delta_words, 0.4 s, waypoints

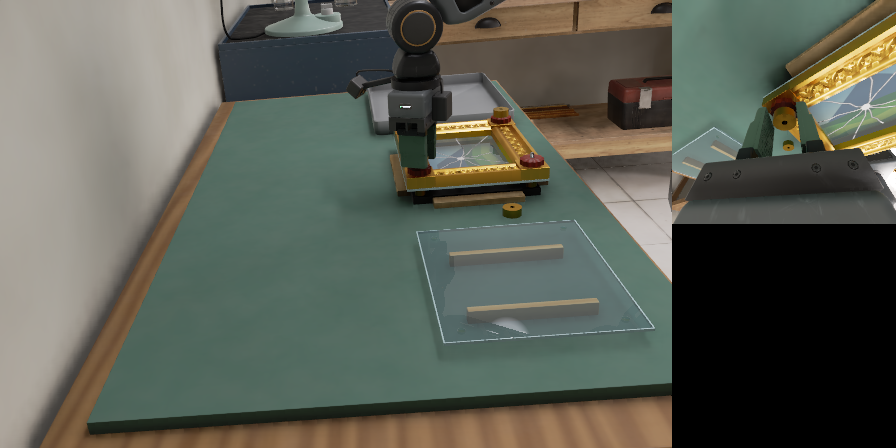R 92 359 996, 0 100 0, 40 0 91, 31. Base. Camera 448, -3 42 91, 100 8 0

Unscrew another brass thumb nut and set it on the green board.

R right 0 cw 55 B500500500
